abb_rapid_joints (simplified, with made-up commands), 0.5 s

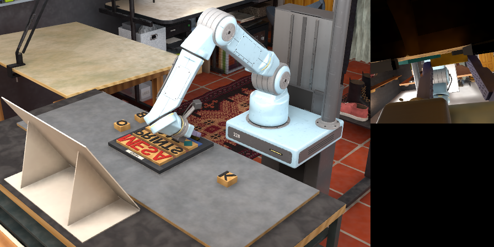R joints -4 46 -10 102 -32 106 -40, 427 -24 57, -81 0 -58, 0 -100 1, 49. Torso joints 500. Base. Camera 1498 1022 855, -62 -64 -45, -71 70 -1
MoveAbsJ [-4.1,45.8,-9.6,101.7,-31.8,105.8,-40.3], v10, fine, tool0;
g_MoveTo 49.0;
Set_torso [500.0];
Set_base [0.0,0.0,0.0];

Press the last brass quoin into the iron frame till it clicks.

MoveAbsJ [-4.1,47.0,-9.5,101.7,-30.9,104.2,-39.5], v30, fine, tool0;
g_MoveTo 39.8;
Set_base [0.0,-0.2,0.0];
